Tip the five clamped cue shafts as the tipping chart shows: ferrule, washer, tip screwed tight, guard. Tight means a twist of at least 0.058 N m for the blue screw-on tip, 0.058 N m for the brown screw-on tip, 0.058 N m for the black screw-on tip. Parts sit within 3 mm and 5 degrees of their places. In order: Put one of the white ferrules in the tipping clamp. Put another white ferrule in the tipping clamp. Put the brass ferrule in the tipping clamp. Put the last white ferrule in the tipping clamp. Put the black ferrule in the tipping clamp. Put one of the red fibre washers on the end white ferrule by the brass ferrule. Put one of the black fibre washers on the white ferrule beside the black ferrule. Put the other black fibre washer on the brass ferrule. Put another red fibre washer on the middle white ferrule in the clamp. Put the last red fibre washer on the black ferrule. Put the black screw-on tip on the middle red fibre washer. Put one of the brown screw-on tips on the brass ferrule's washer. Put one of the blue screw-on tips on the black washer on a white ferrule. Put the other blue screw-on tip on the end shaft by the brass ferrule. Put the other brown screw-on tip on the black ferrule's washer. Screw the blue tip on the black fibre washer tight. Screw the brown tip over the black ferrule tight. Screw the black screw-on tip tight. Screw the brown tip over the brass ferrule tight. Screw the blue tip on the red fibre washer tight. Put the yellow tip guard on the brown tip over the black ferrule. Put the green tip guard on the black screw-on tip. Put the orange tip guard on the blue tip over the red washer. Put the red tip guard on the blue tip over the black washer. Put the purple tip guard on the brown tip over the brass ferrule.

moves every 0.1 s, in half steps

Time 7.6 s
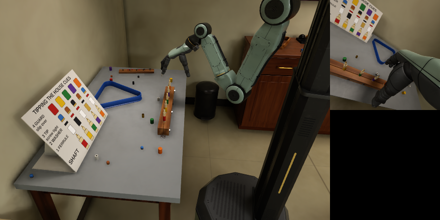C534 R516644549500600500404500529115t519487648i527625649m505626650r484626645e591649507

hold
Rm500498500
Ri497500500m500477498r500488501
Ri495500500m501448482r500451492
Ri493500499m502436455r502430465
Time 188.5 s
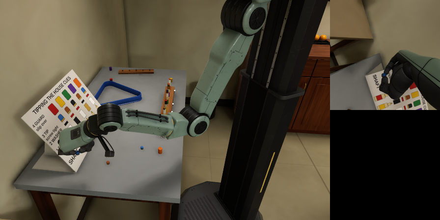C534 R423662414483585549404496473001t522541629i525568630m508554576r486551568e529643437

R596494521501512498500
R597494523502512497500
R594494524501512496500
R594494527500510497500
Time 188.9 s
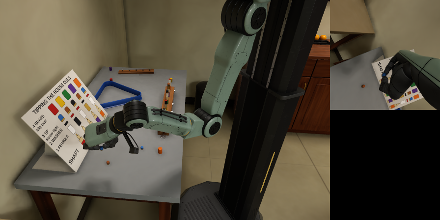C534 R444660419487586550402496481001t522541629i525568630m508554576r486551568e542648442

R595494529501510498500
R594494531502510497500
R592492533502508497500
R582494530
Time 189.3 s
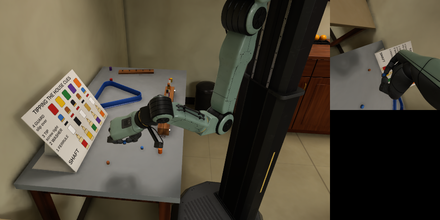C534 R465658426489585551401496486001t522541629i525568630m508554576r486551568e556651451

R569496528501504498500
R552498520
R535500513
R517502507t501505498r500501499
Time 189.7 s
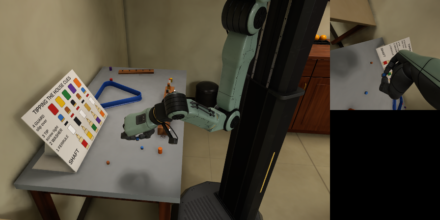C534 R475658430490585551401496487001t522541629i525568630m508554576r486551568e564652457

Rt501503499i500497499
R500500500t501502499i500498499m500499502r500499502
Rm500499504r500498503
Rm500499504r500498504
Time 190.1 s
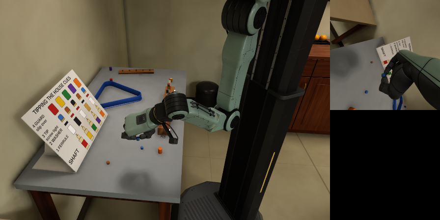C534 R475658430491585551401497488001t523540629i524568630m508553579r486550570e565652457

Rt500503499m500500503 B494500500
B482500500
B469500500
B459500500
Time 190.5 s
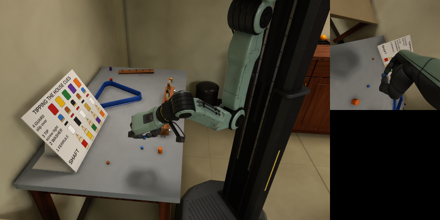C534 R483658433491585552401497488001t522540629i524568630m508553581r486550572e571652460

R508496503 B452500500
B451500500
B456500500
B465500500
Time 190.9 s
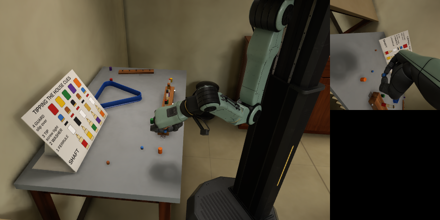C534 R503658442491585551401496488001t522540629i524568630m508553581r486550572e590652468

B478500500
B491500499
B499500493
B501500483
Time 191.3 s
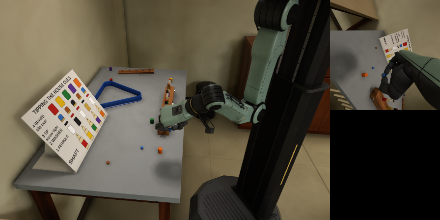C534 R505658444491585552401497489001t522540629i524568630m508553581r486550572e596652470

B501500471
R502498504 B500500460
B500500451
B500500445
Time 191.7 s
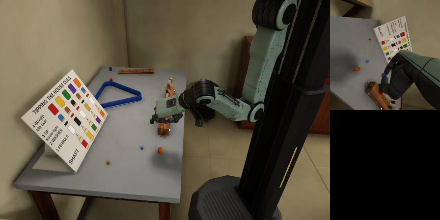C534 R502658459498585552400497502001t522540629i524568630m508553581r486550572e595652473

B500500441
B500500440
B500500440
B500500443
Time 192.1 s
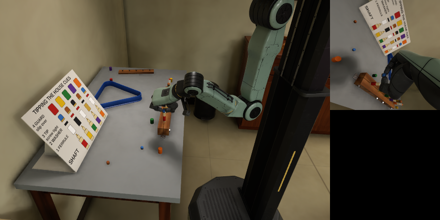C534 R500658478507585552402497518001t522540629i524568630m508553581r486550572e594652476

B500500449
R500500500 B500500456
B500500465
B500500475
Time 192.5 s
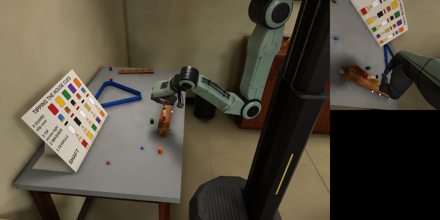C534 R501658495514585550405497532001t522540629i524568630m508553581r486550572e594652479

B500500487
R500500497
hold
hold
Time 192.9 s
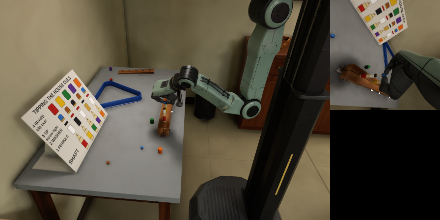C534 R501658496515585550406497534001t522540629i524568630m508553581r486550572e594652480

hold
hold
R500516500500502500500
R500530500
R500526500500502500500
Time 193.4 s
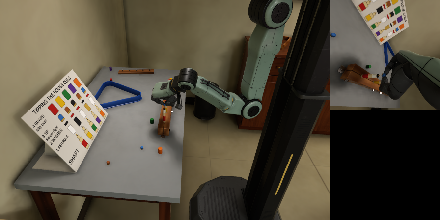C534 R501661496516585550406497534001t522540629i524568630m508553581r486550572e595652480

R500512500
hold
R500500500
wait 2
R500500503
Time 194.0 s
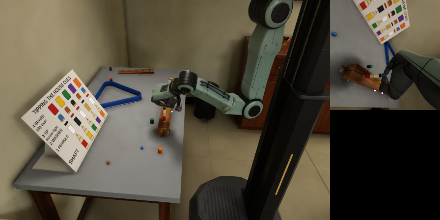C534 R501663496516585550406497535001t522540629i524568630m508553581r486550572e596652480

hold
R500500500
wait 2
R499502502
R499502504
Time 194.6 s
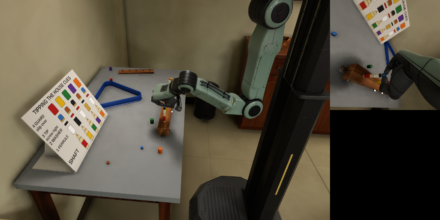C534 R501663496516585550406497535001t522540629i524568630m508553581r486550572e596652480

R500504503
R500506500
R500508500
R500506500
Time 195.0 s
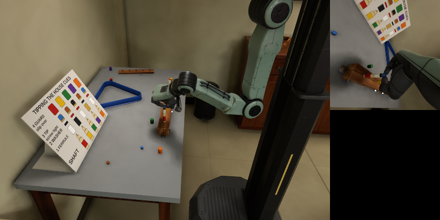C534 R501665496516585550406497535001t522540629i524568630m508553581r486550572e597652480

R500504500
R500504500
hold
Rm500500501r500500501
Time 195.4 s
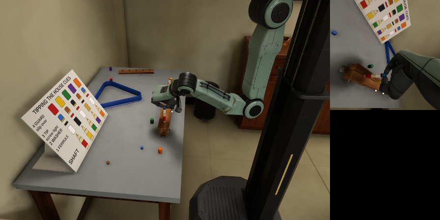C534 R501665496516585550406497535001t522541629i524569630m508553581r486550572e597652480

Rt501504498i501497499
Ri501496499m500500499r500500499
Ri501497499
R500504500t500501500i500499500m500500499r500500499
Rt500499501i499500500m500500501r500500501
Ri499501500
Rt501499500i500501500
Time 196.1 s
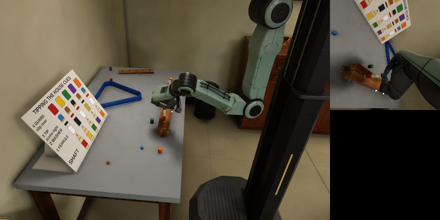C534 R501665496515585550406497535002t522540629i524570631m508553581r486550572e597652481

Rt500498500i500501500
Rt500496500i500503500
Rt500493500i499508499m500500502r500499502
R500498500t500495500m500499505r500499505
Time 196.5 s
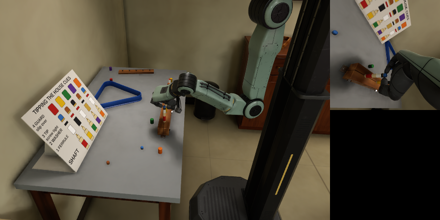C534 R501666496516585550406497535010t522534629i524575630m508553582r487549573e597652481

R498486496t500499500i499505500m500499506r500499505
R495476489m500500505r500500504
R486494472493498503500r500500503
R475520452485496504500m499500502
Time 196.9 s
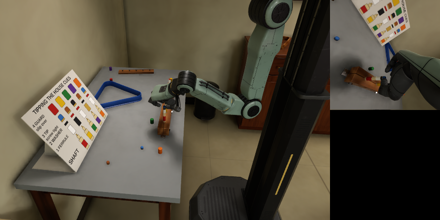C534 R499664492514587547406497534011t522535629i523578631m508553588r487549579e595652480

R467546439477498508500
R460560436469502512500
R451564435468504514500
R447562434468506514500
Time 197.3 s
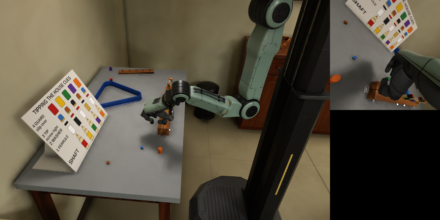C534 R489677477507596527407497536011t522535629i523578631m508552589r486549579e592652479

R446556431465504514500
R446548431467502515500
R453538439472498514500
R466530448477496511500
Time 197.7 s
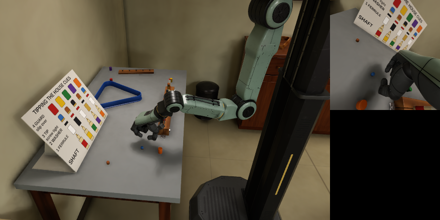C534 R478687462499600506407497538011t522535629i523578631m507552589r486549579e588652478

R479524468485496507500
R490522483
R495516494
R498508499
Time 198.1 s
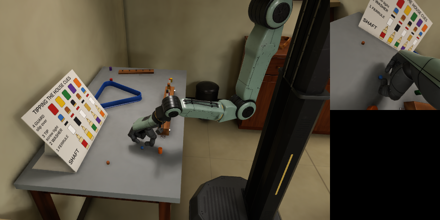C534 R476692458497600502407497536011t522535629i523578631m507552589r486549579e587652477

hold
R500502500
hold
R500500500
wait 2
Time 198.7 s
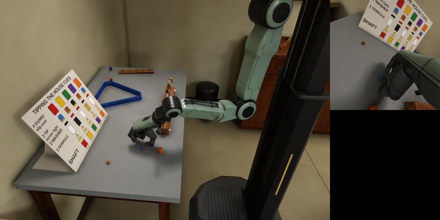C534 R476692458497600501407497536011t522535629i523578631m507552589r486549579e588652477

R500506497
R496512495
R496516495
R498520499
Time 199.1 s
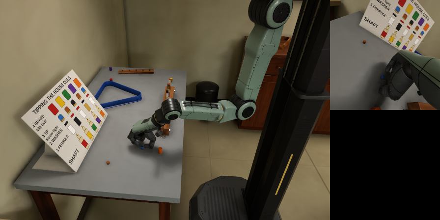C534 R475695457497600501407497536011t522535629i523578631m507552589r486549579e587652477

R500518500
R500514500
R500510500
hold
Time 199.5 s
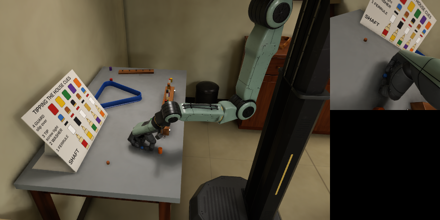C534 R475697457497600501407497536011t522535629i523578631m507552589r486549579e588652477

Rt501500500
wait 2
Rt500503500i500496500
Rt500505500i501495500
Rt500504500i501495500
Ri501495500
